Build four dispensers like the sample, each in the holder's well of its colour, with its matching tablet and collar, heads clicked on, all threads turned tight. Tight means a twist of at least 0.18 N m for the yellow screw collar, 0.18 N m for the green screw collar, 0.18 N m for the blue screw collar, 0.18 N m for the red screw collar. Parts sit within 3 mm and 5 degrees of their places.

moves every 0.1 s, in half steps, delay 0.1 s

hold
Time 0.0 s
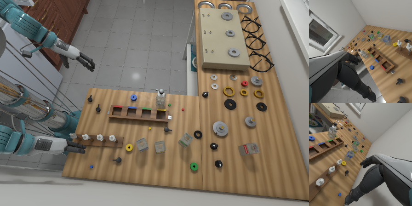C565 R417653271500600500600500492096t515488623i524605624m506606625e321606267 L415640360500600500400500508096t515512623i523394624m506394625e338606411

hold
Li501500500
Li502500500m501500500
Li502500500m502500500
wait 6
Ri501500500
Ri502500500m501500500
Rm502500500
Rm502500500
hold
Ri501500500
hold
Li500502501
Lt500495501i500509501m500506500
Lt500489501i500514501m500512500
Lt500488501m500512500
Lt500494500i501503500m500505500
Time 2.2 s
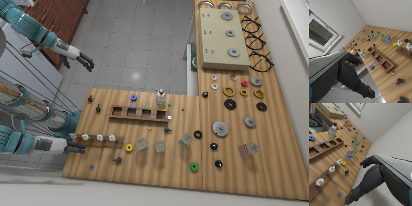C565 R417653271500600500600500492096t515488623i524605624m506606625e321606267 L415640360500600500400500508084t515504624i523407626m506403625e338606411

Lt500498500
Lt500491501i500505500m500505500
Lt500498500i500501500m500503500
Lt500492500i500502500m500504500
Lt500502500i500498500m501500500
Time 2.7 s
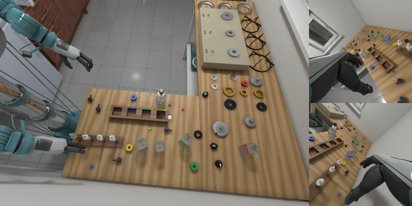C565 R417653271500600500600500492096t515488623i524605624m506606625e321606267 L415640360500600500400500508070t515495625i524411626m506409625e338606411

Lt500503500
Lm500499500
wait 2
B499502498
B497508492
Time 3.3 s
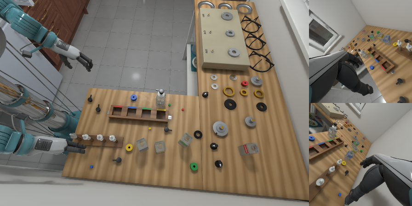C565 R417653271500600500600500492096t515488623i524605624m506606625e321606267 L415640360500600500400500508074t515498625i524409626m506409625e338606411

B495517484
B492525476
B490532468
B488539461
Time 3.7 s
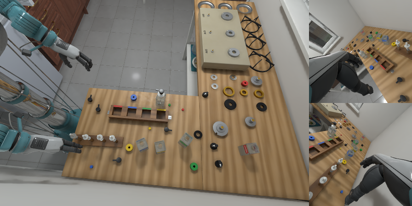C565 R412653273500600500599500487096t515488623i524605624m506606625e316606273 L414640361500600500401500513074t515498625i524409626m506409625e340606417

B486546456
B485552451
B484556445
B483560441
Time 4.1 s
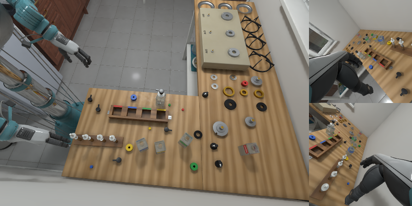C565 R398653281500600500597500474096t515488623i524605624m506606625e302606294 L412640368500600500403500526074t515498625i524409626m506409625e346606433

B482563439
B482564438
B482565437
B482565437
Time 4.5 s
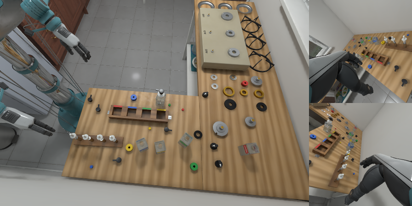C565 R380653295500600500590500456096t515488623i524605624m506606625e289606326 L410640378500600500410500544074t515498625i524409626m506409625e358606454

B482563438
B483560441
B483557444
B484553448
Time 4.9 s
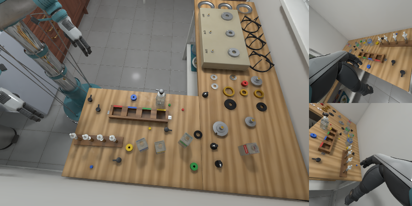C565 R365653313500600500580500440096t515488623i524605624m506606625e282606360 L411640389500600500420500560074t515498625i524409626m506409625e374606473

B486548453
B488542460
B489535466
B491527473
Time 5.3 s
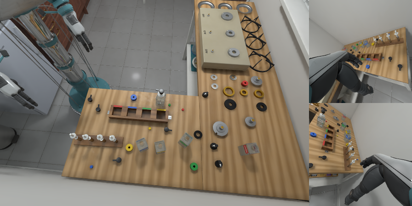C565 R356653328500600500570500428096t515488623i524605624m506606625e281606388 L413640397500600500430500572074t515498625i524409626m506409625e389606485

B494519480
B496512488
B499505495
B502505495
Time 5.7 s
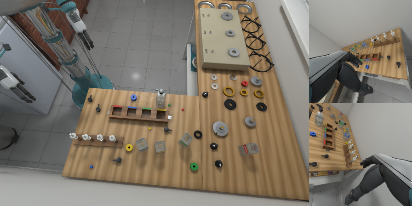C565 R353653335500600500565500424096t515488623i524605624m506606625e281606399 L414640399500600500435500576074t515498625i524409626m506409625e396606490

B506512488
B511521478
B515530470
B518538462
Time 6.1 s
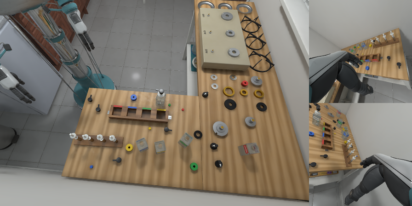C565 R353653335500600500562500422096t515488623i524605624m506606625e285606403 L416640397501600500438500578074t515498625i524409626m506409625e403606488

B522544455
B526548450
B528552446
B530555442
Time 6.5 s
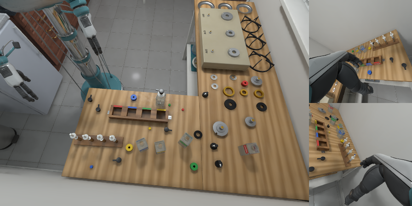C565 R358653338500600500551500414096t515488623i524605624m506606625e299606414 L429640391500600500449500586074t515498625i524409626m506409625e427606483

B531557439
B532559438
B531559439
B531557440
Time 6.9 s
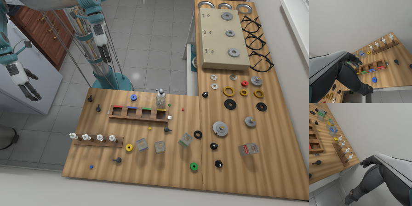C565 R364653340500600500534500406096t515488623i524605624m506606625e320606425 L443640378500600500466500594074t515498625i524409626m506409625e459606469

B529554443
B527550447
B525546452
B521540457
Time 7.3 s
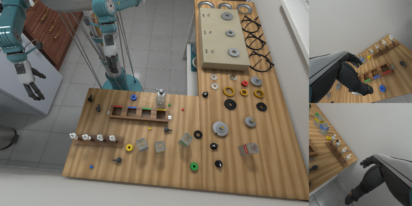C565 R370653340500600500516500401096t515488623i524605624m506606625e341606433 L455640364500600500484500599074t515498625i524409626m506409625e486606451

B517534464
B513527472
B510519481
B505510489
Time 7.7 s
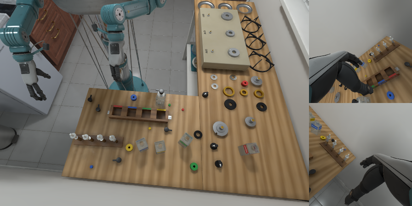C565 R373653340500600500505500400096t515488623i524605624m506606625e356606435 L461640354500600500495500600074t515498625i524409626m506409625e502606437

hold
hold
hold
hold
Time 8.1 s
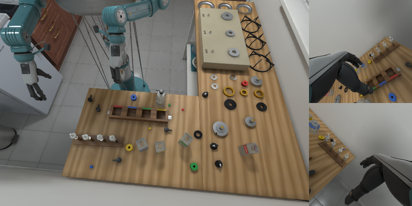C565 R373653340500600500503500400096t515488623i524605624m506606625e358606436 L461640352500600500497500600074t515498625i524409626m506409625e504606434

hold
hold
hold
hold
